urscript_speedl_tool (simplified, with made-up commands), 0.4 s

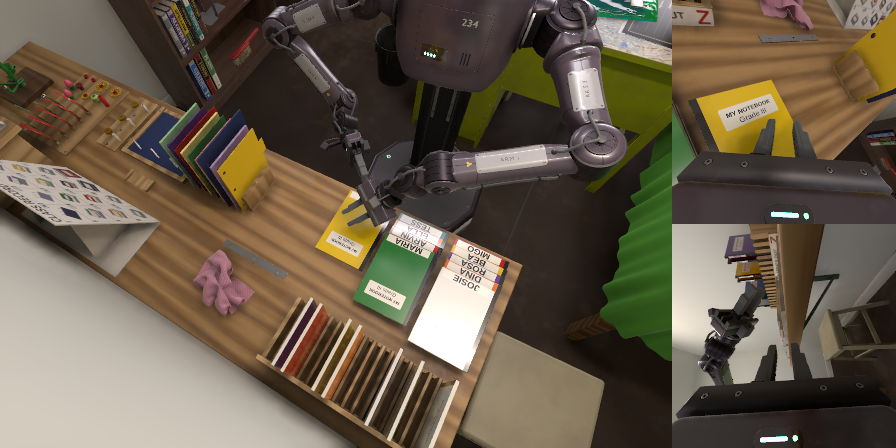R 12 944 611, 26 0 -97, 1 100 0, 20. L -31 886 446, -72 69 -5, -41 -36 84, 24. Base. Camera 950, -7 90 43, 100 8 0

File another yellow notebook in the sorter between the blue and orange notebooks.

right: speedl(in_tool([-0.004, 0.004, 0.049, 0.00, 0.00, 0.00]), a=5)
right: rq_move(210)
left: speedl(in_tool([-0.055, -0.038, 0.055, 0.00, 0.00, 0.00]), a=5)
left: rq_move(199)
set_base([0.000, 0.000, 0.000])
